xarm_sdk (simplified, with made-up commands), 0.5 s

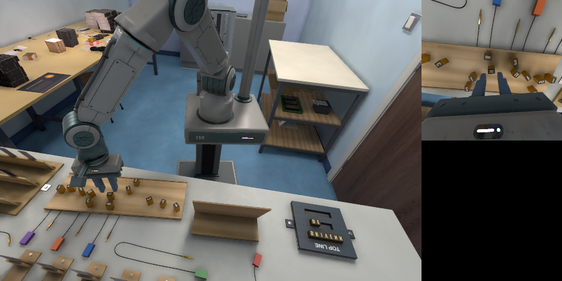R 422 -347 855, 0 -1 -100, 8 -100 1, 25. Base. Camera 793 -91 1381, -74 8 -66, 6 100 6
arm.set_servo_cartesian([422.4, -347.3, 855.1, 179.6, -0.2, 4.7])
arm.set_gripper_position(195)
base.move(0.0, 0.0, 0.0)

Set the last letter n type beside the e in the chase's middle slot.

arm.set_servo_cartesian([425.0, -347.3, 834.8, 179.6, -0.1, 4.2])
